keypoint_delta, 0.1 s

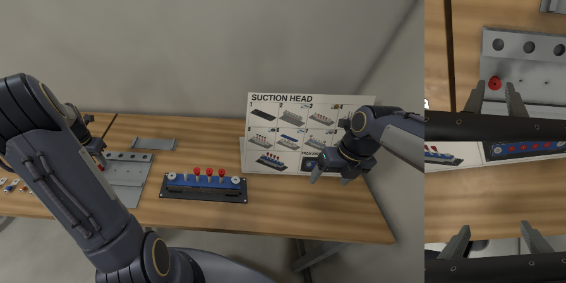R 338 491 294, 0 100 0, 100 0 -6, 79. L -424 587 423, 0 100 0, 100 0 -7, 32. Base. Camera 632, 0 74 67, 100 0 0

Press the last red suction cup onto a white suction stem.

R500500500 L500522500499500500499500500
